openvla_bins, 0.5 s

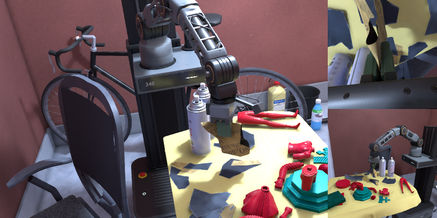R 176 64 1016, 13 88 46, -39 47 -79, 3. Camera 1486, -13 -87 -47

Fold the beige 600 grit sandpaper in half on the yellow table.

165 126 125 89 135 166 0
